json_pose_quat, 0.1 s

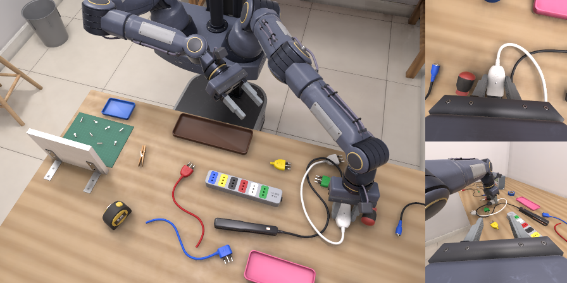R 466 301 173, 41 86 -31, 91 -41 7, 58. L 609 624 20, 28 10 -95, 18 -98 -5, 37. Camera 991 441 891, -46 -23 -86, -38 93 -5
{"right": {"position": [0.466, 0.301, 0.173], "rotation": [0.292, -0.669, -0.456, -0.509], "gripper": 0.058}, "left": {"position": [0.609, 0.624, 0.020], "rotation": [0.038, -0.985, -0.087, -0.145], "gripper": 0.037}}

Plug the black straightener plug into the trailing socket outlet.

{"left": {"position": [0.609, 0.624, 0.019], "gripper": 0.048}}
